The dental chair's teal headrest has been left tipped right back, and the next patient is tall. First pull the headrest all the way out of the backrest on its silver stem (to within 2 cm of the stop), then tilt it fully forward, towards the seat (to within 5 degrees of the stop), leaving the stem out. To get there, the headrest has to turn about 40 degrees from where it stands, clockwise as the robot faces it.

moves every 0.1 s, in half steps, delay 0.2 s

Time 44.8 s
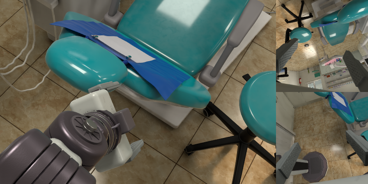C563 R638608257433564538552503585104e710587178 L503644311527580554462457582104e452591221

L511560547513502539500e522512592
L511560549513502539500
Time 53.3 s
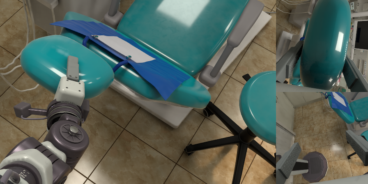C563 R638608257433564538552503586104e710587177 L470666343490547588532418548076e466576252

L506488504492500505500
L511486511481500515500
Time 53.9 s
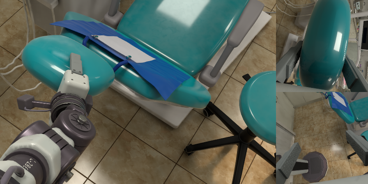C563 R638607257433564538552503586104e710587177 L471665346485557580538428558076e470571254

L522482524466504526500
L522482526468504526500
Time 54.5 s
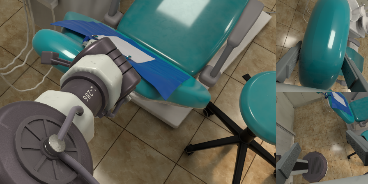C563 R638607257433564538552503585104e710587177 L475665352468577555551465579076e482570269

L524490526
L522492526
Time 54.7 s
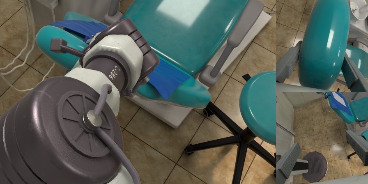C563 R638608257433564538552503585104e710587177 L477665353464580548552475581076e488570273

L524490524
L522490524
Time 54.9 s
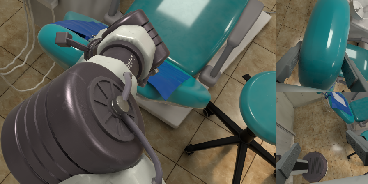C563 R638607257433564538552503586104e710587178 L477666354462581545553479582076e491570275

hold
L522490524
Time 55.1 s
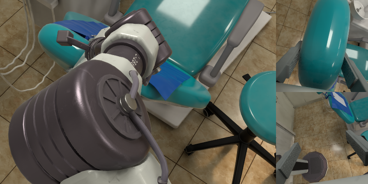C563 R638607256433564538552503586104e710587178 L477666354462581545553480582076e492570276

hold
L523488522
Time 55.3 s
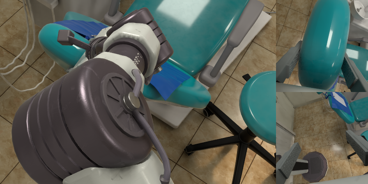C563 R638607256433564538552503585104e710587178 L477666354461581544553480582076e492570276

hold
L517486515508504497528
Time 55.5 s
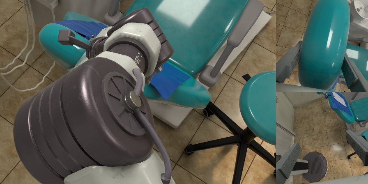C563 R638607256433564538552503585104e710587178 L477666354461581544553480582076e492570277

L510482507510504495500
L500484494
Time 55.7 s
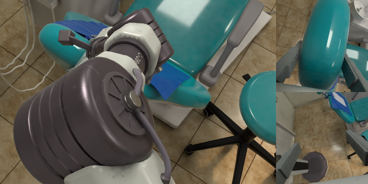C563 R638607257433564538552503585104e710587178 L477666354461581545553480582077e492570277

hold
L493490482
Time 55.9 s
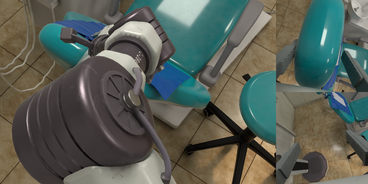C563 R639608258433564538552504585104e710587177 L479664356463580548554476581100e490569274

L500476474
L512456467
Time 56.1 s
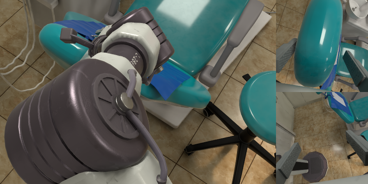C563 R639608257433564538552504585104e710587177 L479664355464580548554476581104e488569273

L527436460
L535426454e502452468
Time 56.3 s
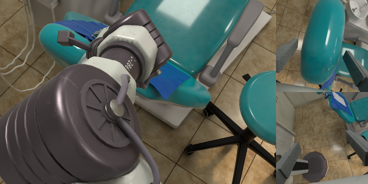C563 R638608257433564538552503586104e710587178 L479660352464580549554475581104e487566270

L539420451
L537424452
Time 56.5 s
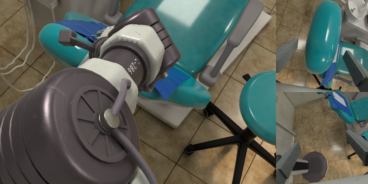C563 R638608257433564538552503586104e710587177 L482653348464579549554475580104e487560266

L531434456
L520450465
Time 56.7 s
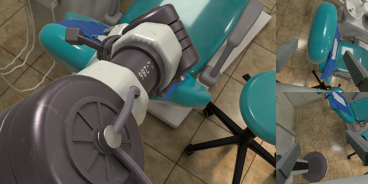C563 R639608257433564538552503586104e710587177 L486645343464579549554475580104e487555262

L509474481
L503492492500500500500
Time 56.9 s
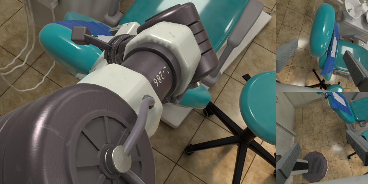C563 R638608257433564538552503586104e710587177 L488641340464579549554475580104e488553261

hold
L500498498
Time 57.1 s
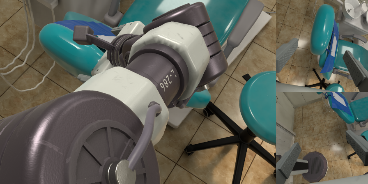C563 R638608257433564538552503586104e710587178 L489639339464579549554475580104e488551259

hold
hold
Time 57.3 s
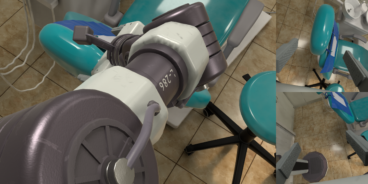C563 R638608257433564538552503586104e710587178 L489639339464579549554475580104e488551259

hold
hold
hold
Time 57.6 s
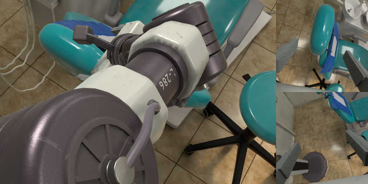C563 R638608257433564538552503586104e710587178 L489639339464579549554475580104e488551259

hold
hold
